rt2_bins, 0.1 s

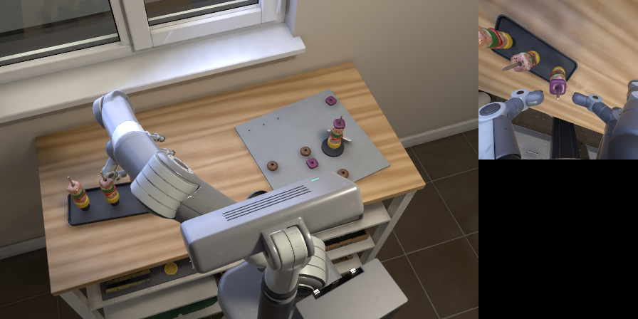R 599 220 1027, 0 0 -100, 19 -98 0, 48, tips 0 -37 158, 30 123 158, 0 35 160, -30 117 164. Base. Camera -228 314 2266, 48 -26 -84, -48 -88 0

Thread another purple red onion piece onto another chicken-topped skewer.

0 128 127 136 128 128 128 174 128 128 128 128 129 127 128 128 128 128 128 128 128 128 128
